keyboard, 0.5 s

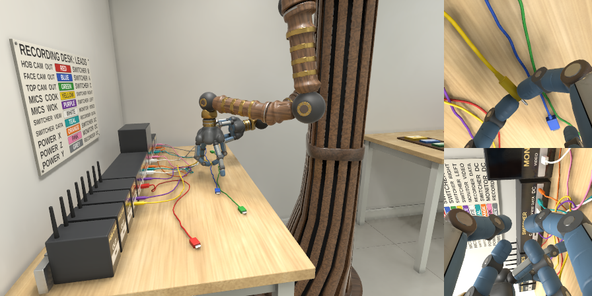R -65 266 1326, -95 16 -25, 29 69 -67, 29, tips 0 -25 179, 24 0 179, 0 24 179, -25 0 179. L -59 369 1124, 0 100 0, 90 0 44, 6, tips 0 12 161, 116 0 177, -1 -13 161, -115 0 177. Base. Camera 436, -1 25 97, 100 3 0

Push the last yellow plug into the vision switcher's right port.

R> x1 L> a20 r9 s7 e20 x6
